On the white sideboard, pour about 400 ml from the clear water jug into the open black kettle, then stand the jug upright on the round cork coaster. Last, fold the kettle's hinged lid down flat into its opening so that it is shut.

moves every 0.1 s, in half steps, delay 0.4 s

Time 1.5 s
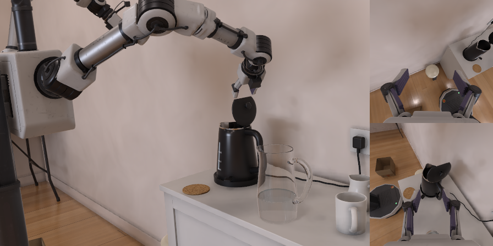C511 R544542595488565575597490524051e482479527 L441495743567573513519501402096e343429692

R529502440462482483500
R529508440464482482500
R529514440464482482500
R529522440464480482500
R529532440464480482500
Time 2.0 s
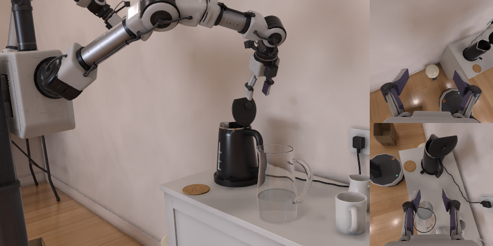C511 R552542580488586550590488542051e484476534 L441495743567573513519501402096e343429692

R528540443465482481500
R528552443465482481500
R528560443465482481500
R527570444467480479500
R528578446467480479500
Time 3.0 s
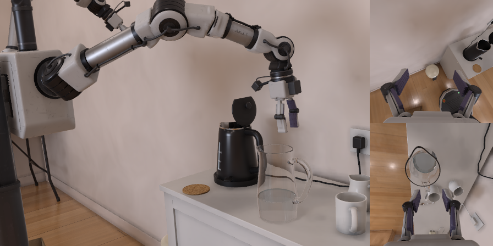C511 R569565550512599494569496572051e489482539 L441495743567573513519501402096e343429692

R497508497497498497500
hold
hold
hold
hold
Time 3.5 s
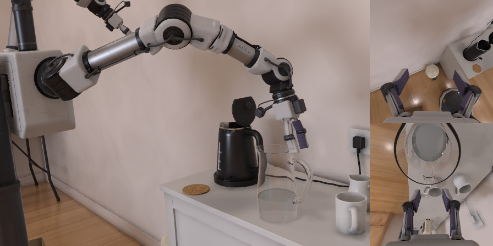C511 R573576543522596482563500578051e492488540 L441495743567573513519501402096e343429692

hold
R494496500
R493494498
hold
R494496500
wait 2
R499506499
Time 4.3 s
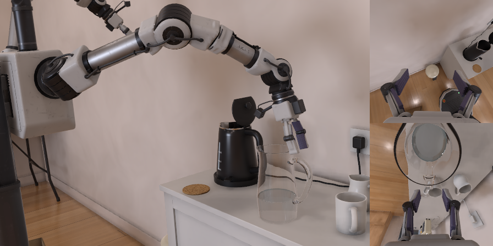C511 R573576543522596482563500578051e491488539 L441495743567573513519501402096e343429692

R502516493499502499500
R506534489
R509544486
R509546486500502500500
R506540489
R503530494
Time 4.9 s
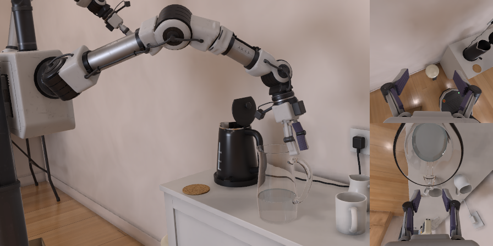C511 R573578542523596481563500577051e492489540 L441495743567573513519501402096e343429692

R500518497
hold
hold
hold
R497498500500500500467
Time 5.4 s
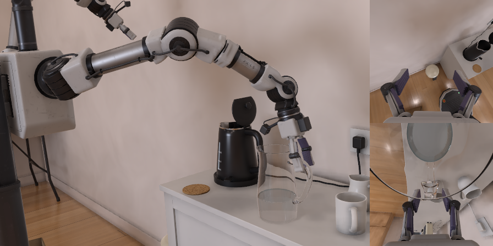C511 R576589539522596481565500576051e496497544 L441495743567573513519501402096e343429692

hold
hold
hold
R494496500499500499494
hold
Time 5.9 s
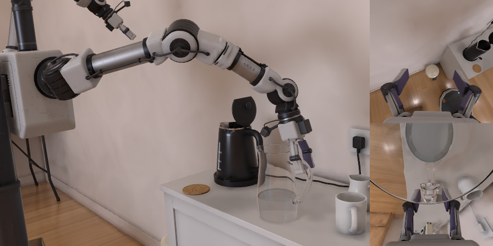C511 R576590539522596481564500577045e496498544 L441495743567573513519501402096e343429692

hold
hold
R492496497503506500500
R487496495503512500500
R481496488503522500500
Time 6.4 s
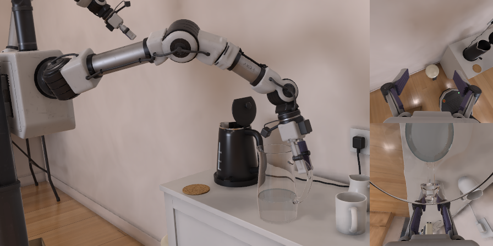C511 R576590539523595480564501577021e496497544 L441495743567573513519501402096e343429692

R476496484500532500500
R472496482500538500500
R471496484500540500500
R469496482500542500500
R468496484500542500500
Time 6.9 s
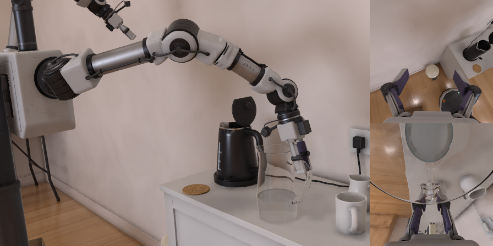C511 R575590538521596480570500572021e496497543 L441495743567573513519501402096e343429692

R465496486500540500500
R465496489500540500500
R465496492500540500500
R466496493500540500500
R465496495500540500500
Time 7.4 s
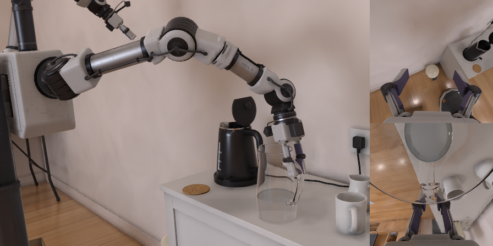C511 R569590533513596474590499544021e494496540 L441495743567573513519501402096e343429692

R465496498500542500500
R462496500499542501500
R463496502500540503500
R463496505501540501500
R464496506501540501500
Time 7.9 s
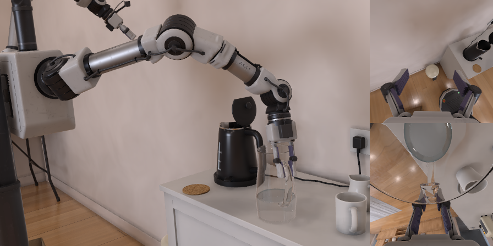C511 R561590531504596471599499511021e493495537 L441495743567573513519501402096e343429692

R464496509500540500500
R466496510499540501500
R467496512499540501500
R467496515501542501500
R468496516501540501500
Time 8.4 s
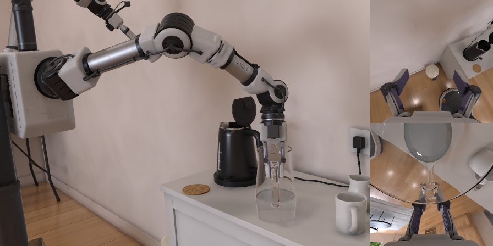C511 R554590532495596472598499479021e492493535 L441495743567573513519501402096e343429692

R470496518501540501500
R471496522500540500500
R472496523500540500500
R475496523500540500500
R478496523501536501500
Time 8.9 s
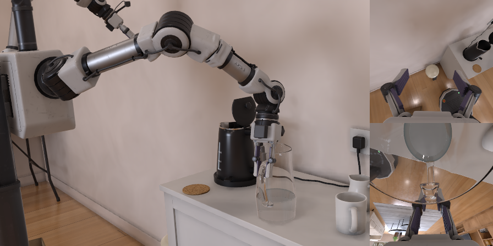C511 R546590535484596476582499443021e491493533 L441495743567573513519501402096e343429692

R483496517501528501500
R487496512501518501525
R491496505500510500500
hold
hold
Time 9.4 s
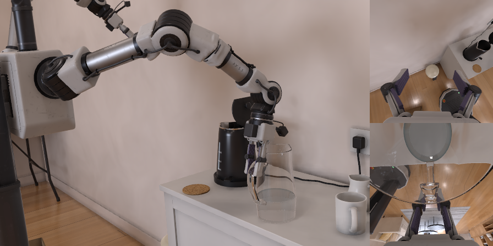C511 R540590541477596482559499419021e491492533 L441495743567573513519501402096e343429692

R497494500
R499484501
R504470504
R507454507
R511442509
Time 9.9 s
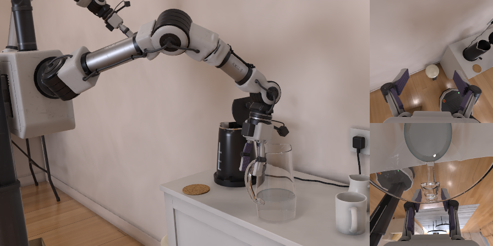C511 R539590542476596485552499414046e490491533 L441495743567573513519501402096e343429692

R510446507
R507458507
R501476504
hold
hold
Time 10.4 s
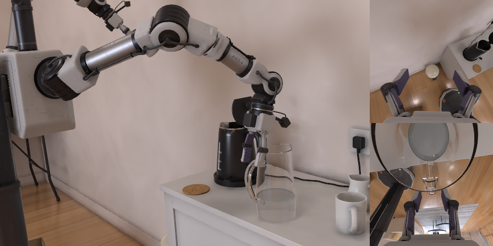C511 R541582543476596485552499414046e489488533 L441495743567573513519501402096e343429692

hold
hold
R496498498503496500500
R496500496506492500500
R495500491511488497500
R492502488517482498500
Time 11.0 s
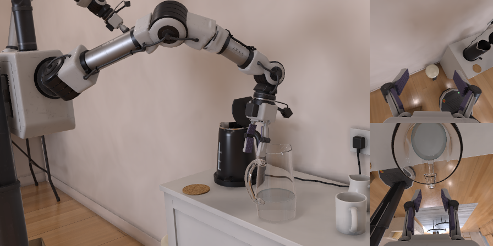C511 R542577544476596485552499414046e489486534 L441495743567573513519501402096e343429692

R491502484521476496500
R489502483523472495500
R491502484526470495500
R491504484527470494500
R492506483527470494500
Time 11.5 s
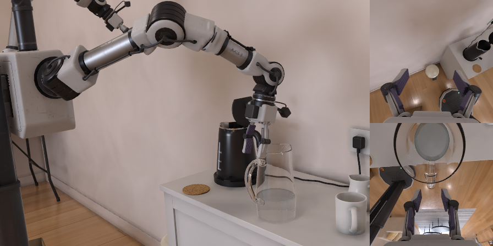C511 R542577543477597490558505419046e487487529 L441495743567573513519500402096e343429692

R491506481527470494500
R491506481526470495500
R492508483526472492500
R492508483526470492500
R492508483526470492500
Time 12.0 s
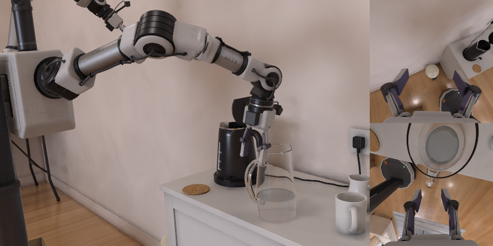C511 R541579539483598506577517439046e481493515 L441495743567573513519500402096e343429692

R491508484526472492500
R492510486527472491500
R493510487527472491500
R493510487527472491500
R493510490526472492500
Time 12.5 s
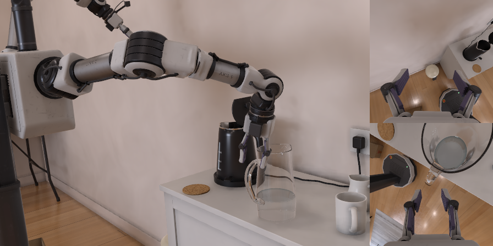C511 R540581534484596524591523466046e475504504 L441495743567573513519500402096e343429692

R495508491524472491500
R497506494524472488500
R496508496527472488500
R494508497527472488500
R494508500526472487500
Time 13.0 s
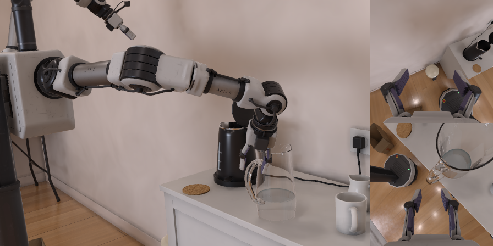C511 R539585531483589542598521495046e474511501 L441495743567573513519501402096e343429692

R497506503526472487500
R496506504526472487500
R496506507526472487500
R497506508524472485500
R497504508522474488500
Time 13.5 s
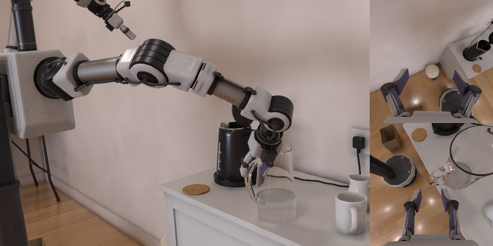C511 R539587530479580557597509522046e480509509 L441495743567573513519501402096e343429692

R496504507520478489500
R494502506514484492500
R494500506509490495500
hold
R494498503501498499500
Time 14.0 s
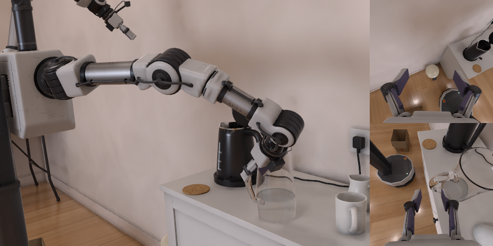C511 R540589531474570566590493543046e489516520 L441495743567573513519501402096e343429692

hold
hold
hold
R493502507
R488510514501498501500
